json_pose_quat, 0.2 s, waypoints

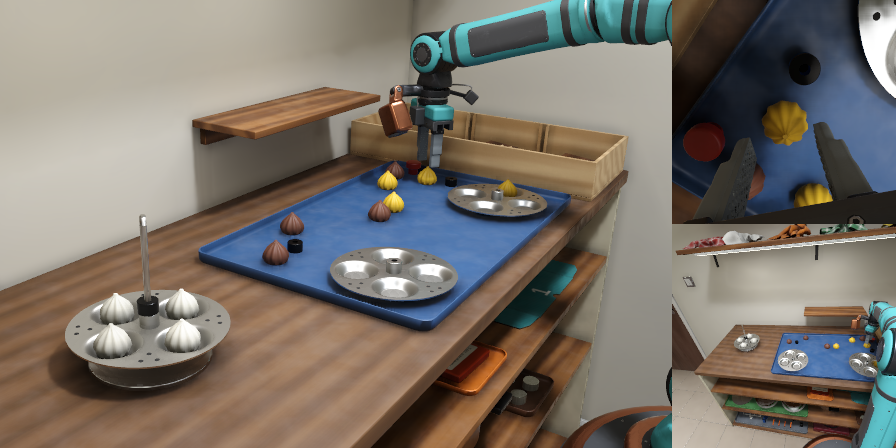R 724 -40 61, 0 0 -100, -90 44 0, 47. Camera -189 1239 492, 63 -69 -35, -73 -69 3
{"arm": {"position": [0.724, -0.040, 0.061], "rotation": [0.002, 0.529, -0.848, -0.001], "gripper": 0.047}}

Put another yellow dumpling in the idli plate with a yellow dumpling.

{"arm": {"position": [0.723, -0.040, 0.033], "rotation": [0.002, 0.528, -0.849, -0.001], "gripper": 0.044}}
